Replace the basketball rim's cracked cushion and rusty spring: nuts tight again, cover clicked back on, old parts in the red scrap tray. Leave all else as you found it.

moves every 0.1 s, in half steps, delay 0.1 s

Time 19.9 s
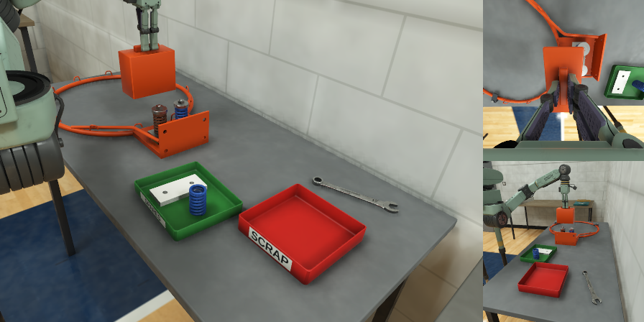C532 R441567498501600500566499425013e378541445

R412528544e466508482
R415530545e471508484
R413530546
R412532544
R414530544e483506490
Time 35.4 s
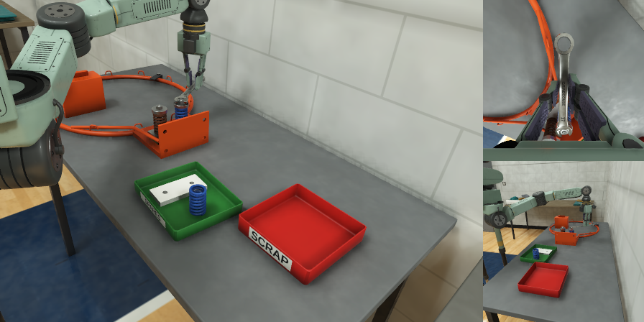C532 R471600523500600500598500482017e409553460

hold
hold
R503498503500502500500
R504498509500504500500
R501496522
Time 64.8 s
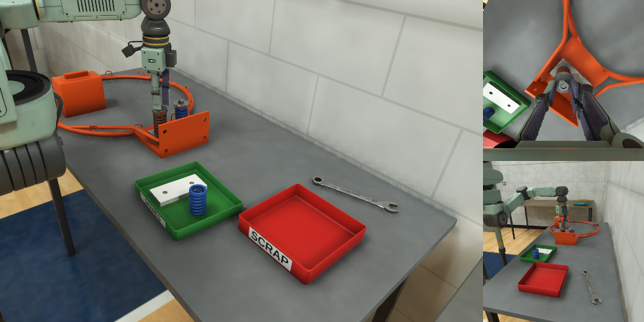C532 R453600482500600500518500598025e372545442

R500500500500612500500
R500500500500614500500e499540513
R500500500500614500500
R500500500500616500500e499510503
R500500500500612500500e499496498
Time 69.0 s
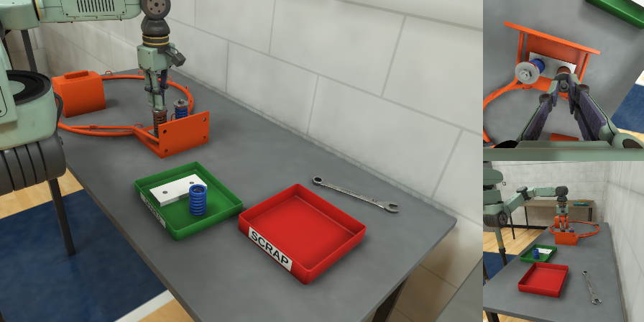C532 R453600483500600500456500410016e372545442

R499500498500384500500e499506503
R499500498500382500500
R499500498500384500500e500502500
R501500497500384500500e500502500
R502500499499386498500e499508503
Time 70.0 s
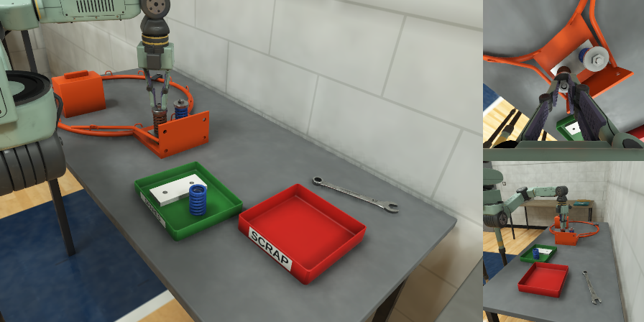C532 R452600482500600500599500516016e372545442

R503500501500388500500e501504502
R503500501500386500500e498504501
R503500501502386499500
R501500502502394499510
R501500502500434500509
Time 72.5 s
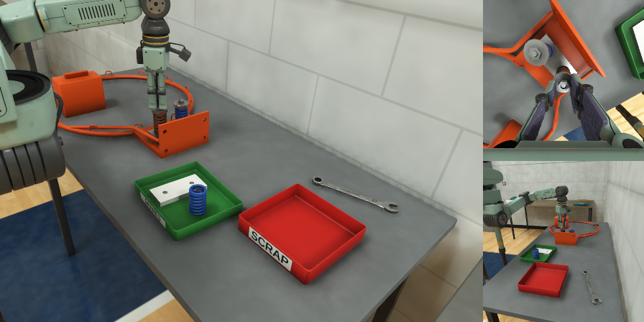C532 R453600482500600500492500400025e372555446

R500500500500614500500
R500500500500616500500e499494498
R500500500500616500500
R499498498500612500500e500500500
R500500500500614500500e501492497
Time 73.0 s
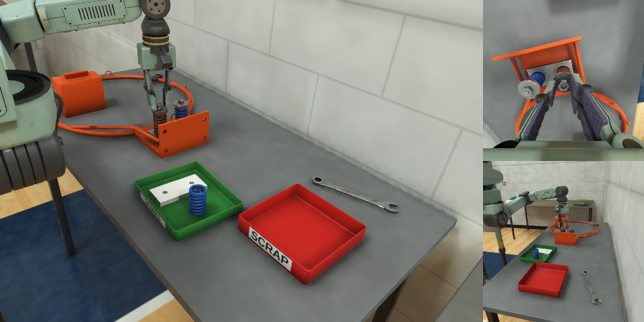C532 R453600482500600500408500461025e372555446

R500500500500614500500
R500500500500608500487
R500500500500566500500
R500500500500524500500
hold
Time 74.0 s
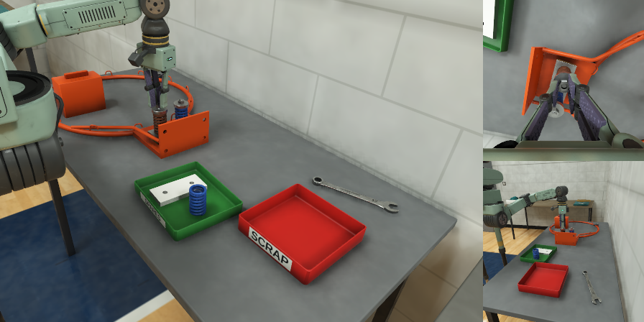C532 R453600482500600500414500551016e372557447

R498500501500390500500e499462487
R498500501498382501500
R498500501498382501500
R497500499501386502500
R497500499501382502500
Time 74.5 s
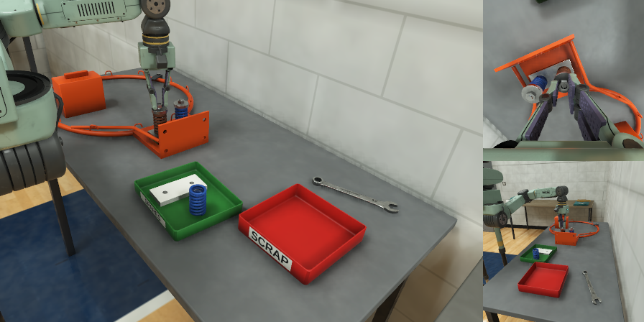C532 R453600483500600500410500456016e372549444

R499500498498384501500e501490497
R499500498498382501500
R499500498500384500500e500502500
R499500498500384500500e500502500
R499500498498386501500e500500500
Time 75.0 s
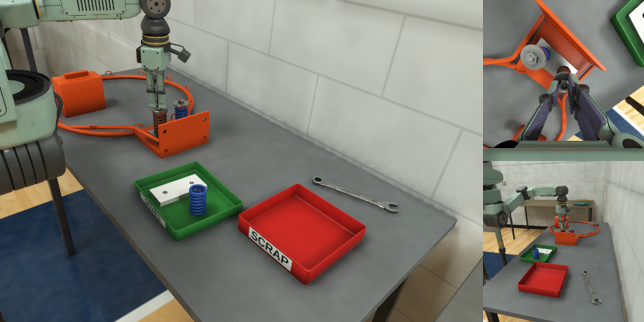C532 R453600483500600500499500400016e372545442

R501500497500384500500e500500500
R501500497500386500500e499506503
R502500499499384498500e498502501
R502500499499384498500e498494496
R502500499500386500500e500502500
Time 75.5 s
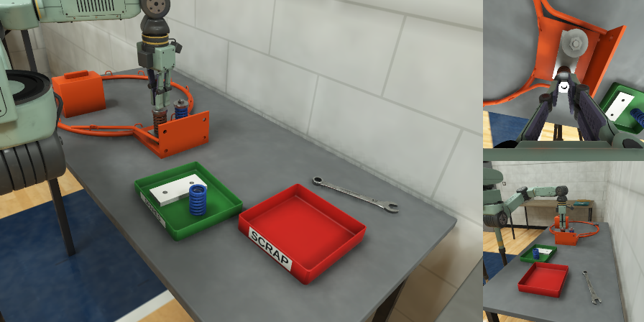C532 R452599482500600500588500453016e372545442

R502500499500386500500e501504502
R502500499500386500500e499506503
R503500501500386500500
R501500502500384500500e500500500
R501500502502392499500e497502499
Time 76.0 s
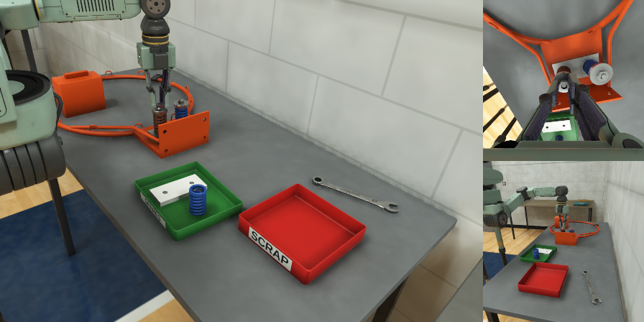C532 R453599482500600500583500556016e372544442

R501498502502432499500
R501494502500476500500
hold
hold
hold
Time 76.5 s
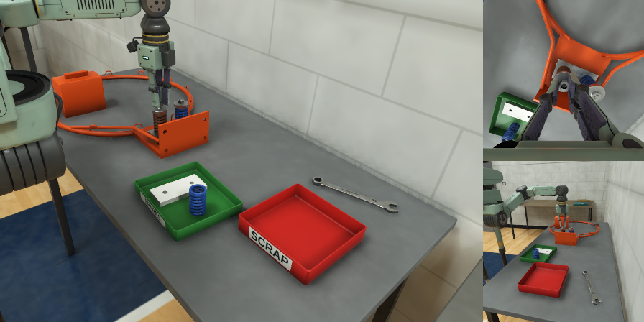C532 R453599482500600500544500590016e372544442

R500490500502500499500
R497480503502504499500
R473478514500528500500
R445488528500550500500
R425516537500558500500
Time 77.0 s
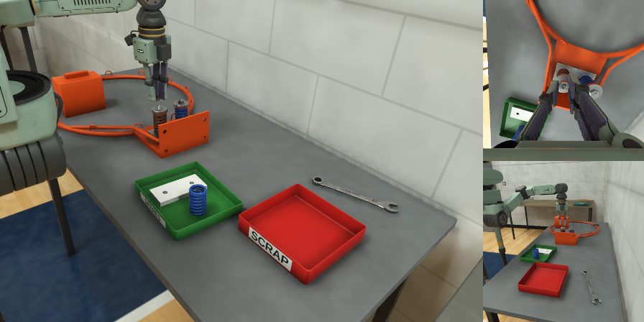C532 R449595485500600501556499583016e371543441

R418544542500558500500
R414558544500558500500
R416560543500556500500
R417560540501556502500
R423560538503556501500
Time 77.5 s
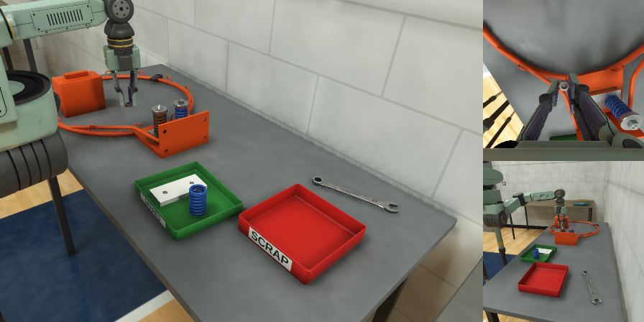C532 R425608496501600499591499541016e359556436

R443562529503550501500
R469560518501540502500
R486560508501524502500
R496556502
R500536500
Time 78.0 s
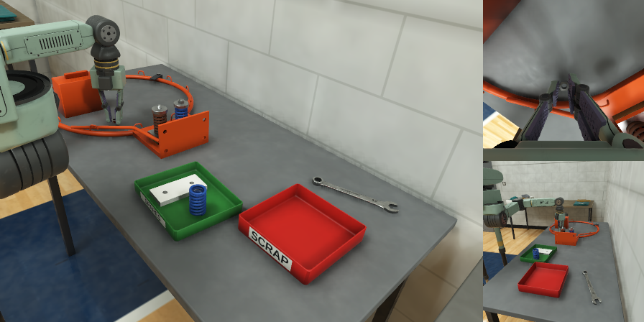C532 R414625501500600500600500507016e354567434

R500514500500500500514
hold
hold
R502500499
Re501508502
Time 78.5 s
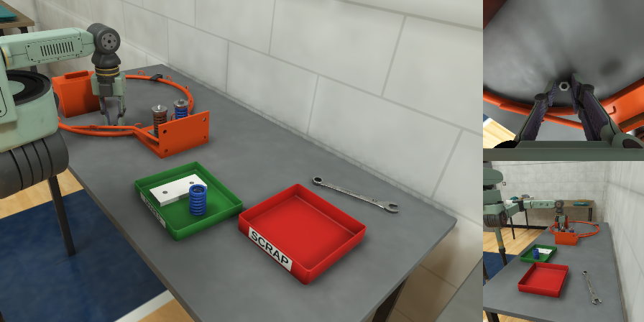C532 R414628501500600500600500507030e354570434

hold
R500500500
hold
hold
R500474500
R500448500500506500497
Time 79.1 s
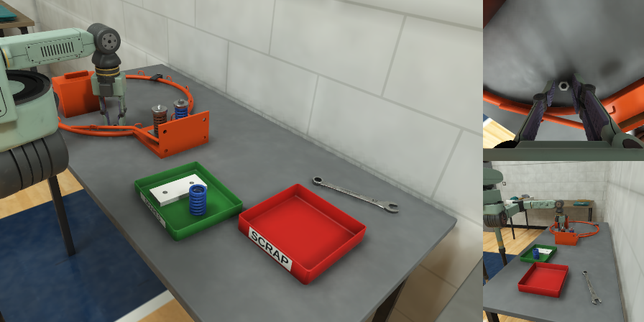C532 R414628501500600500600500507030e354571434

R506444499500538500500
R513456499500572500500
R523464497500586500500
R533468495500592500500
R539472494500590500500
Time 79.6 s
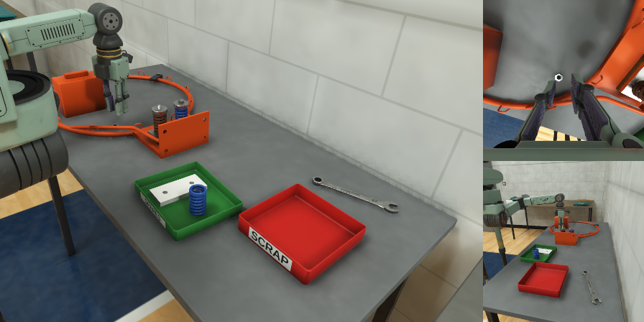C532 R418614501500600500589500454027e356565435

R543474492498592501500
R545474494498592501500
R545474494500594500500e524472516
R545474494500594500500e523472514
R543474492500592500500e524484516
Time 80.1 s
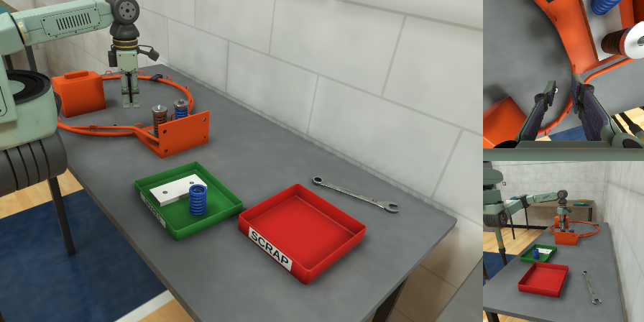C532 R430607499500600500521500402027e362561440

R543476494499590498500e525474513
R543476494499590498500e527470512
R545474494500592500500
R545478494500592500500
R547480493500594500500e531488517
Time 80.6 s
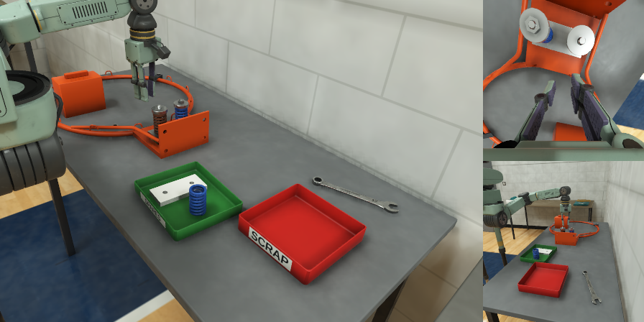C532 R442600497499600500439499421027e370555445

R547480493500592500500e532476512
R547480493500592500500e533486516
R549482492500594500500e535500520
R549484492500592500500e535506520
R549486492500592500500e536484513
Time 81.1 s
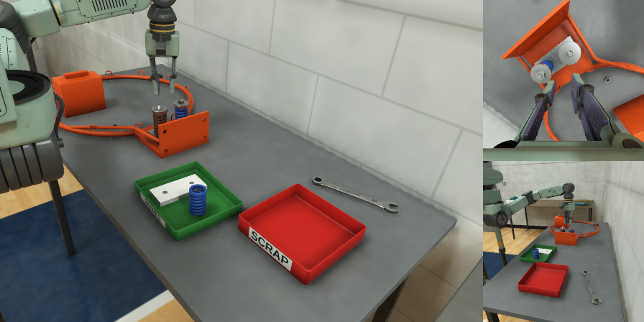C532 R456595495499600500400499498027e379553450

R543490494500590500500e530482509
R537498495500592500500e527500512
R524514496499586498500
R514526498499576498500
R506532499500546500500
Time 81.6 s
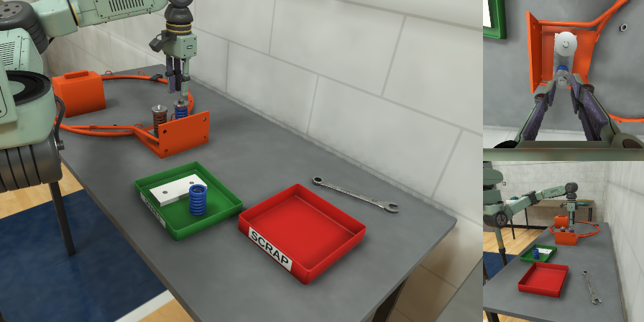C532 R465595494500600500432500574027e387553453

R502530499
R500520500500502500500
R498508501
hold
hold
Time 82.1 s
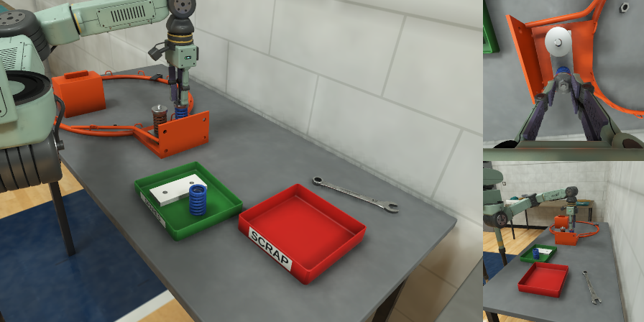C532 R466601494500600500442500582027e386557455

R500500500
hold
R500500500500500500485
hold
R500500500500492500500
R500500500500454500500
R500500500500416500493
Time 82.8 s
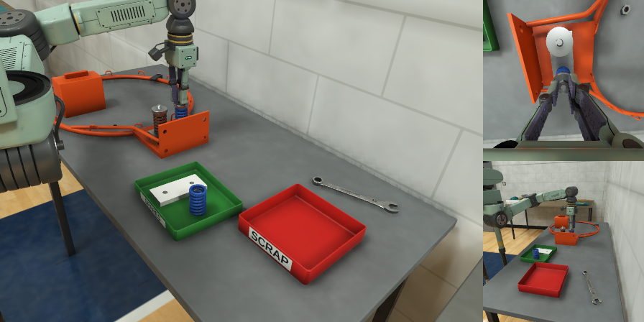C532 R466601494500600500437499577017e386557454

R500500500500396500500
R500500500500392500500
R500500500500394500500
R500500500502392499500
R500500500500396500500
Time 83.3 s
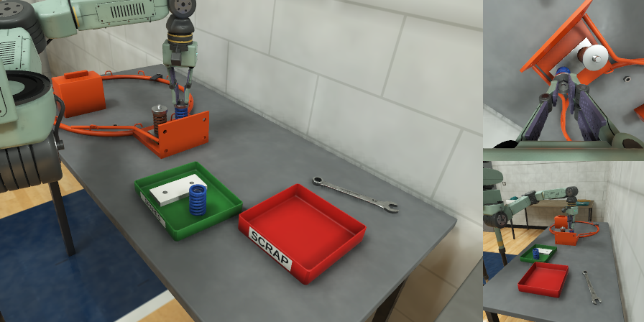C532 R466601494500600500401500490016e386552453

R500500500500396500500e500470489
R500500500500396500500
R500500500500392500500
R500500500500392500500e499498498
R500500500500394500500
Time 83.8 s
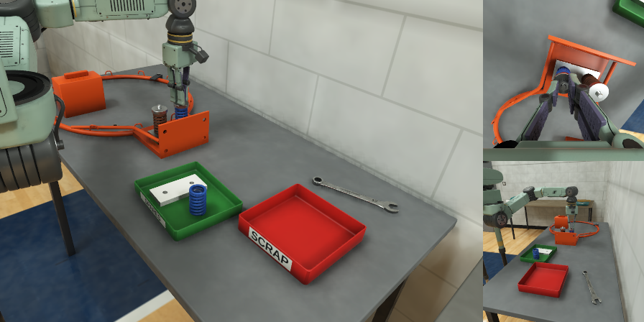C532 R466601494500600500455500411016e387545451

R500500500500392500500e501490497
R500500500500394500500e499504503
R500500500500394500500e499506503
R500500500500392500500e499498498
R500500500500394500500e500502500
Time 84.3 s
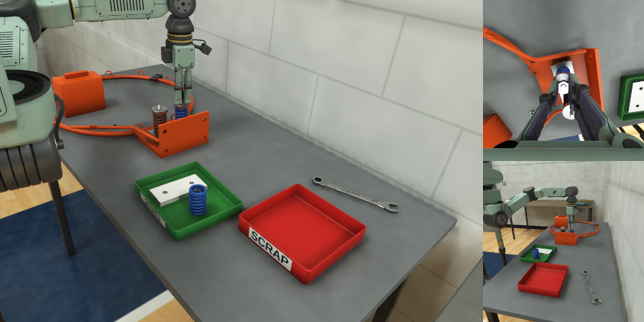C532 R466601494500600500553500415016e387545451

R500500500500394500500
R500500500500394500500e500500500
R500500500500394500500e500510504
R500500500500392500500
R500500500500394500500e500500500
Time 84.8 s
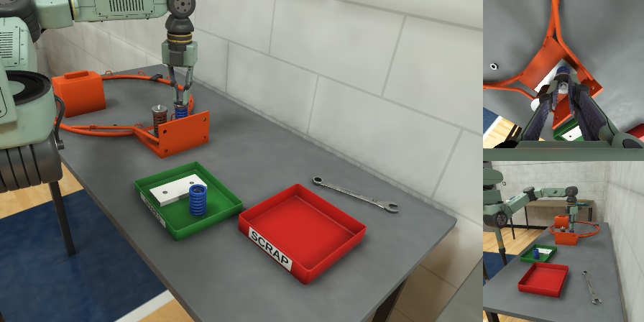C532 R466600494500600500600500500016e386545451

R500500500500394500500e499506503
R500500500500392500500e500498500
R500500500500394500500e501504502
R500500500500394500500
R500500500500392500500
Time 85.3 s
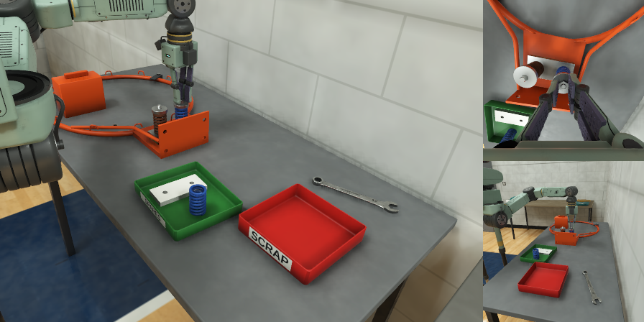C532 R466600494500600500553500585016e386545451

R500500500500400500510e503478492
R500500500500440500508
R500500500500478500500
hold
hold
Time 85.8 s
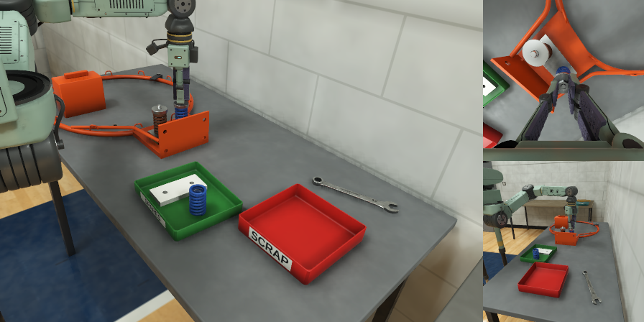C532 R466600494500600500497500600017e387541449

hold
R500500500500510500500
R500500500500550500500
R500500500500590500500
R500500500500612500500
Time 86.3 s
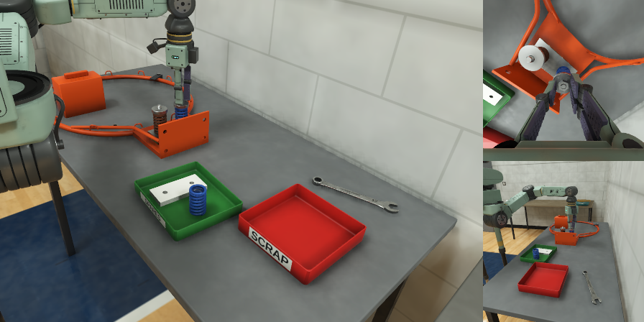C532 R466600494500600500522500597024e387542450

R500500500500616500500
R500500500500616500500
R500500500500616500500
R502500499500616500500
R500500500500614500500
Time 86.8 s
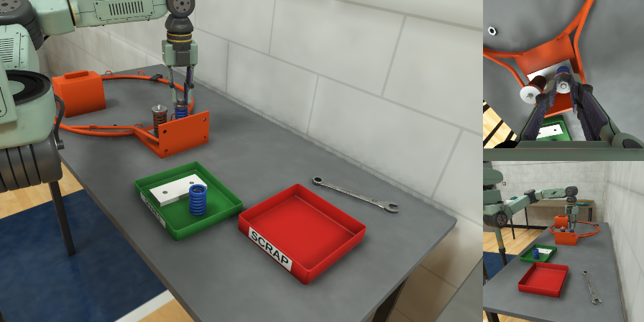C532 R466600494501600500597499524024e386550452

R500500500500612500500
R500502500501614502500
R500502500500614500500
R500500500500612500500e500500500
R500500500500616500500
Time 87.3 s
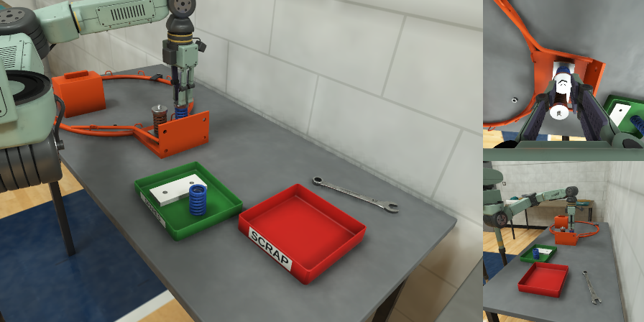C532 R466601494500600499567500425024e386556454

R500498500500614500500
R500500500500614500500e499494498
R500500500500616500500e498484494
R500500500500614500500
R500502500500614500500
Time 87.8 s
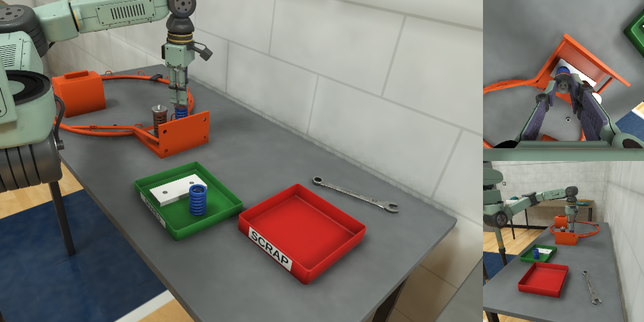C532 R466600494500600500465500406024e386555454

R500500500500616500500e499494498
R500498500500614500500
R500498500500616500500
R500502500498616501500e501506502
R500502500500612500500e498486496
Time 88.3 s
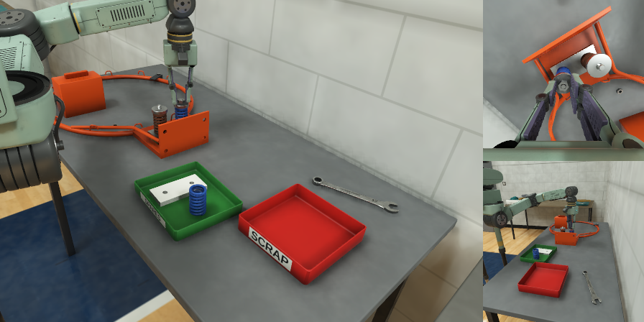C532 R466600494500600500401500488024e386557454

R500498500500604500487
R500500500500568500500
hold
hold
hold
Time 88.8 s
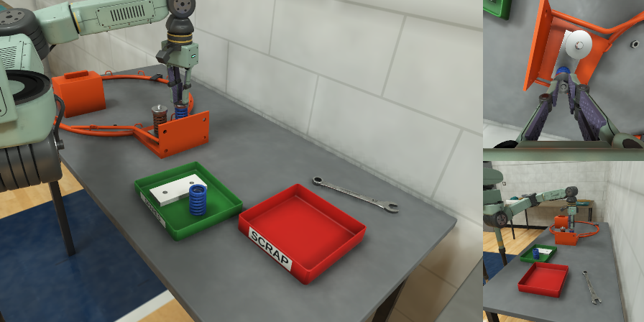C532 R466601494500600500412500548017e386556454

hold
R500498500500500500493
R500498500500500500504
hold
hold
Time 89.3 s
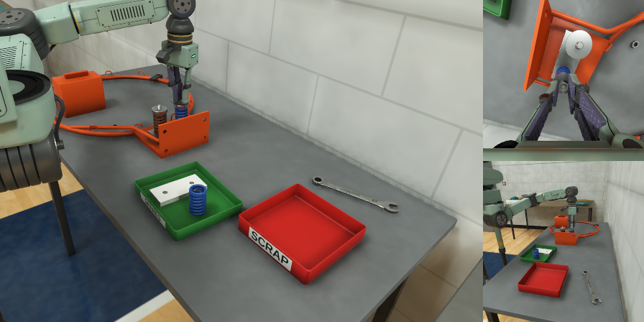C532 R466601494500600500412500548016e386556454

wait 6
R500496500500452500500
R500496500500404500500
R500496500500388500500
R500496500500386500500e500468489
R500496500500388500500
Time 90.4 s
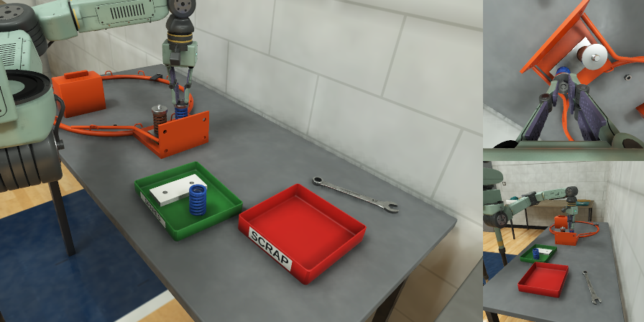C532 R466600494500600500400500492016e386553453

R500496500500386500500
R500496500500386500500
R499496498500384500500
R499496498500384500500e501490497
R499496498500384500500e500498500
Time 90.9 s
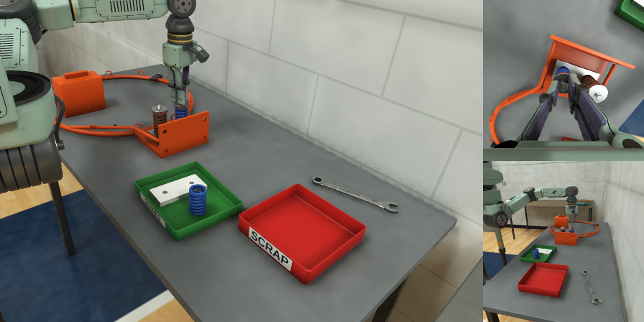C532 R466600494500600500460500408016e387545451

R499496498500384500500
R499496498500388500500e501502502
R499496498500388500500
R499496498500384500500e500502500
R499496498500386500500e501506502
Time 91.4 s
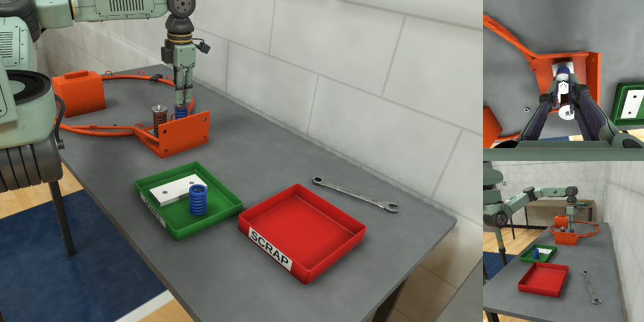C532 R466600494500600500564500423016e386544450

R499496498498384501500
R499496498498386501500e501502502
R499496498500386500500
R499496498500386500500e499506503
R499496498500384500500e501504502
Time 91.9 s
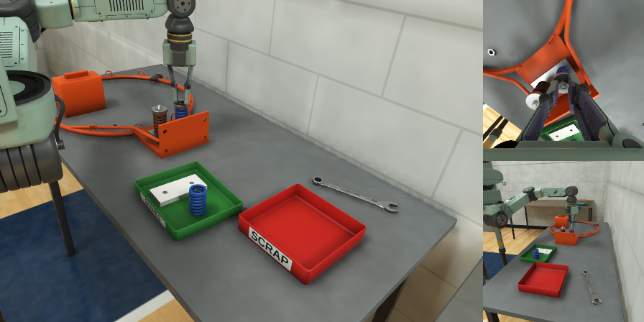C532 R466600494500600500598500520016e386544450

R499496498500384500500e501494497
R499496498500386500500e501502502
R499496498500386500500
R499496498500394500510
R500496500500436500508
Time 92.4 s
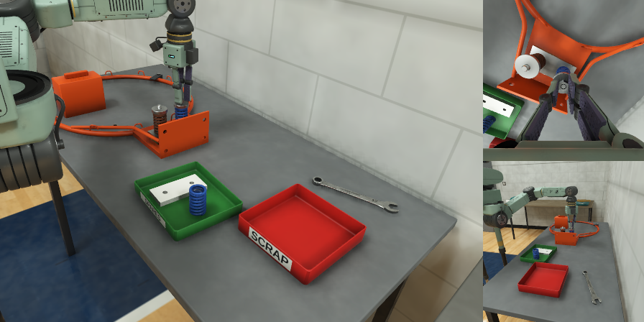C532 R466600494500600501526499596016e386544450

R500498500500478500500
hold
R500502500498508501500
R500500500498548501500e497522508
R500500500500592500500
